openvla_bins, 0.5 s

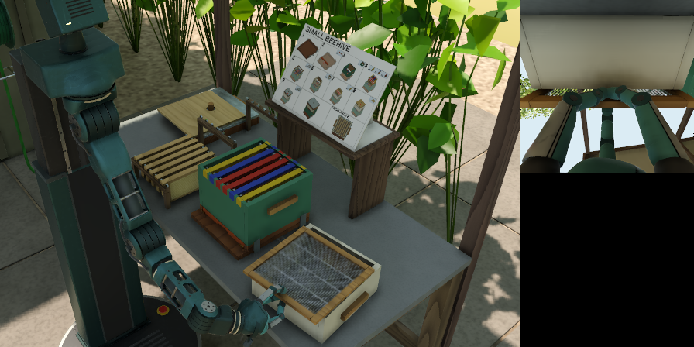R 56 335 1627, 67 -33 66, -59 -78 21, 4, tips 0 -6 152, 6 3 151, -16 9 152. Base. Camera 1360, 1 -80 -61

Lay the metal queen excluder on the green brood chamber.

129 114 119 133 130 126 39 128 128 128 128 128 128 128 128 128 128 128 128
